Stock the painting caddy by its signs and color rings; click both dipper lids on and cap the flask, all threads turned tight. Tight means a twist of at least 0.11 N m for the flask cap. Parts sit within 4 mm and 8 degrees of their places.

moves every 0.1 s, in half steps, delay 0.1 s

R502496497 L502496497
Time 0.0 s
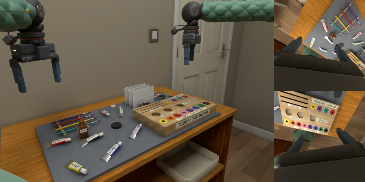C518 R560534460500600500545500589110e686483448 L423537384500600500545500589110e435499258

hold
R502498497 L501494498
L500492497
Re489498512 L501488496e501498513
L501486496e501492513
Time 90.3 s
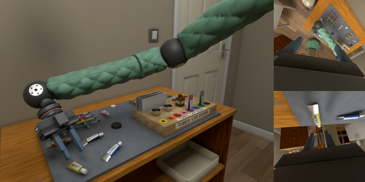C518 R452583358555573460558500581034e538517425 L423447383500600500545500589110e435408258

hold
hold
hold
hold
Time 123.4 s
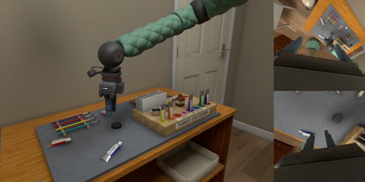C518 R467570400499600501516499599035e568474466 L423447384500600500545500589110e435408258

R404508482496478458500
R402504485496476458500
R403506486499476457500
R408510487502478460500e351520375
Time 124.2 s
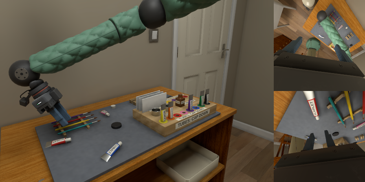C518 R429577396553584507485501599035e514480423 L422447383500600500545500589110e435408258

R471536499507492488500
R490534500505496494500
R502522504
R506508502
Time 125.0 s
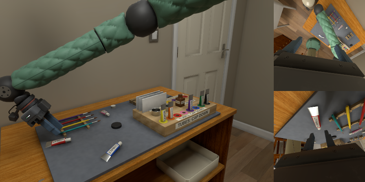C518 R425585395558581511481500598035e508486410 L423447383500600500545500589110e435408258

R507546500
R506540499
R506532499
R506524499
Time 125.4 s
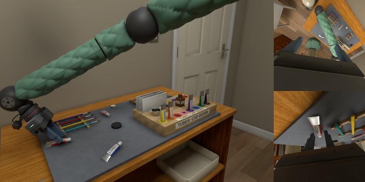C518 R425594395558581511481500598032e507492406 L422447383500600500545500589110e435408258

R504510501
hold
hold
R504498501500500500497
hold
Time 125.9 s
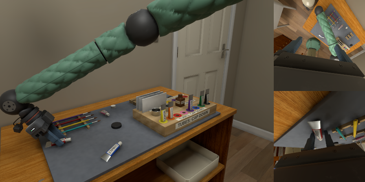C518 R425596396557581511481500598032e507493405 L422447383500600500545500589110e435408258

hold
R504498501502500501497
hold
R504498501499500502497
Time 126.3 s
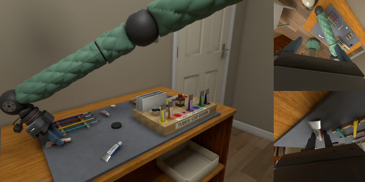C518 R425596395557581512481499598026e507493405 L422447383500600500545500589110e435408258

hold
R504498501500500500497
hold
hold
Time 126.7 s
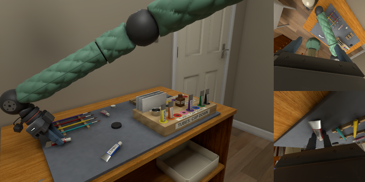C518 R425596395557581511481500598022e507493405 L422447383500600500545500589110e435408258

R504496501
R504478501e486498475
R509458502500502503500e490484500
R522444504498506509500
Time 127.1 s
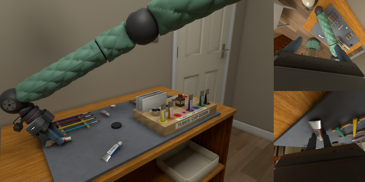C518 R426592396557581511481500598022e508490408 L422447383500600500545500589110e435408258

R543442509497508518500
R564446515497514525500e569456613
R577452517495518531500e584456619
R587458517495520534500e602466617
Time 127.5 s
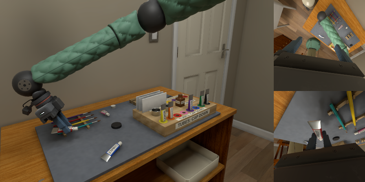C518 R437582398543590505490499599022e523479433 L423447383500600500545500589110e435408258

R593462519497522538500e616478613
R595468520499522539500e621482602
R595468520499522539500e627484591
R596468521500524540500e632488580
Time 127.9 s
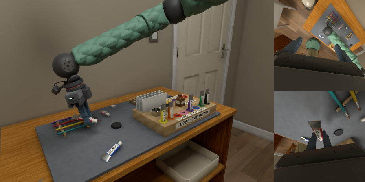C518 R456575402517599500505499600022e551473457 L423447384500600500545500589110e435408258

R596468521503524540500e635488570
R596468521506522539500e632492557
R596466521506522539500e630494546
R595466523509522539500e630492539
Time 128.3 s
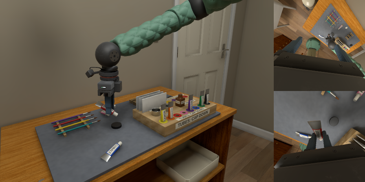C518 R476569407488599503522500598022e581469471 L423447384500600500545500589110e435408258

R598466525510522540500
R597466524512522538500
R598464525513522537500
R600464526516524536500
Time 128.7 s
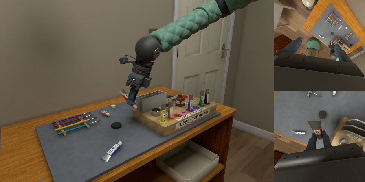C518 R496562413463592515537500593022e611468476 L423447384500600500545500589110e435409258

R600464526517522537500
R599464528520522537500e614494494
R599464528521522535500e602488490
R595472540523524537500
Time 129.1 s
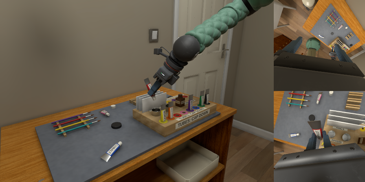C518 R517555419444576534552500585022e637466475 L423447384500600500545500589110e435409258

R587482554526524536500
R588504542525522533500
R588528515521518525500
R568552495515512516500
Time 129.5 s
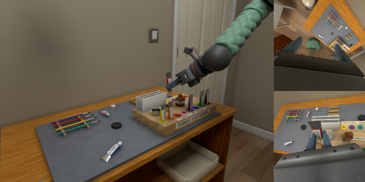C518 R535556427436555554565501576022e653467472 L423447384500600500545500589110e435409258

R539570491508506509500e476540499
R514574495e460540500
R502564497
R501550496
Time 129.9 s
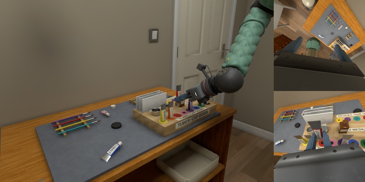C518 R540570427435550557567501575022e648474472 L422447384500600500545500589110e435409258

R502534494
R502518497
hold
hold
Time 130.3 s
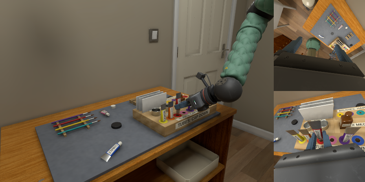C518 R540576426435550557567501575022e646477472 L423447384500600500545500589110e435409258

hold
hold
hold
R500504497
R498510499
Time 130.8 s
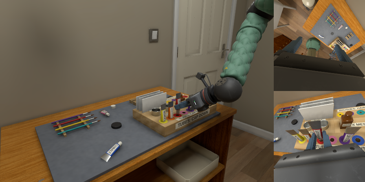C518 R540576426435551557567501575022e646478472 L423447384500600500545500589110e435409258

R500512497
R500510497
R500512497
R501514498
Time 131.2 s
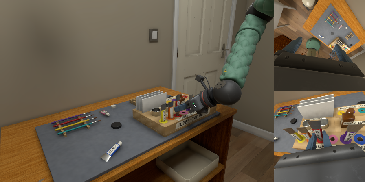C518 R540579426435551557567501575022e644480471 L423447384500600500545500589110e435409258

R501516498
R501514498
hold
R501500496
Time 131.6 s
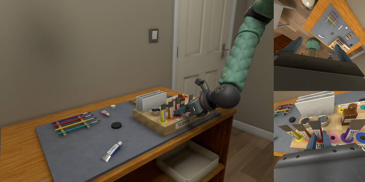C518 R540582427435551557567501575022e644481471 L423447384500600500545500589110e435409258

hold
hold
hold
hold
R502498497
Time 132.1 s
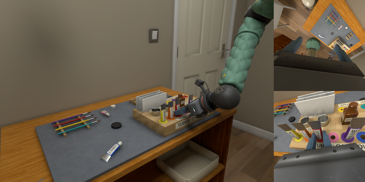C518 R540582427435551557567501575022e643481471 L423447384500600500545500589110e435409258

R502500497
hold
hold
hold
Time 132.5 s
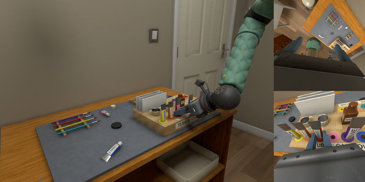C518 R540583426435550557567501575022e643482471 L423447384500600500545500589110e435409258

R501498498500500500513
hold
hold
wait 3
R513486485
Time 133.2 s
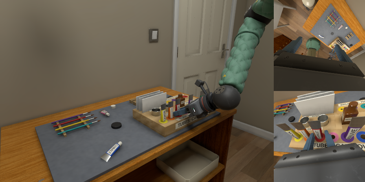C518 R540583427435551557567501575035e643481471 L423447384500600500545500589110e435409258

R529472471e504492501
R537456463
R532438464500498497500
R507422470495490494500
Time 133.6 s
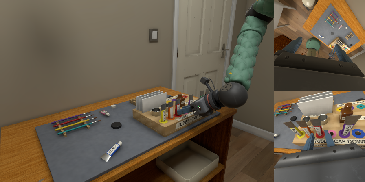C518 R545577421435551557567501575035e648478471 L423447384500600500545500589110e435409258

R472416477489480487500
R437434478483466475500
R415460467479454465500e485450514
R416482448479448457500e454468518
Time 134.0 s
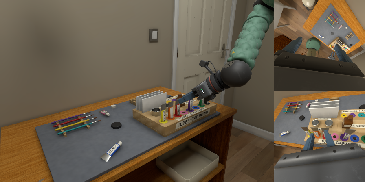C518 R538563416435564540552500585035e651467473 L423447383500600500545500589110e435409258

R431498432482446454500e429486519
R438506429486446452500e401496519
R433506439490446453500e371490520
R429506448494446451500e345486515
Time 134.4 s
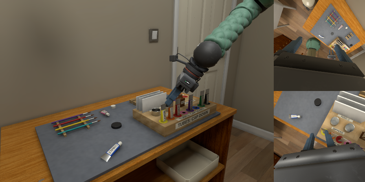C518 R523563404450586509516499599035e632465476 L422447384500600500545500589110e435409258

R421506452501442444500e329512503
R413504449507436440500e315544485
R417504447513436442500e316566469
R424502454516440447500e319550459
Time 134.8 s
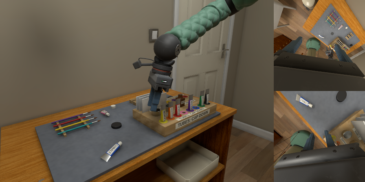C518 R505564394487599497473499596035e597471474 L423447384500600500545500589110e435409258

R430500461522444454500e313516450
R427500464528446459500
R426506468530448463500
R429526472532450466500
